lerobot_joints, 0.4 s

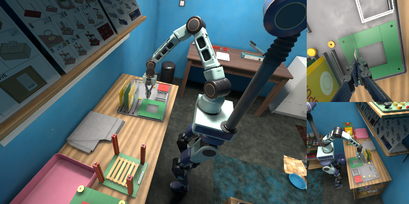R joints 48 44 36 112 -37 36 -82, 463 -138 116, 2 6 -100, -100 -3 -2, 1. Torso joints 422. Base. Camera 209 768 928, 16 -71 -68, -96 -28 7
{"j1.pos": 48.3, "j2.pos": 44.1, "j3.pos": 35.6, "j4.pos": 111.8, "j5.pos": -36.7, "j6.pos": 36.0, "j7.pos": -81.7, "grip.pos": 0, "t1.pos": 422.5, "forward.pos": 0.0, "left.pos": 0.0, "turn_left.pos": 0.0}

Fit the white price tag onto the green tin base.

{"j1.pos": 39.0, "j2.pos": 35.3, "j3.pos": 36.9, "j4.pos": 125.7, "j5.pos": -33.8, "j6.pos": 29.5, "j7.pos": -68.0, "grip.pos": 0, "t1.pos": 422.5, "forward.pos": -0.1, "left.pos": -0.1, "turn_left.pos": 0.0}
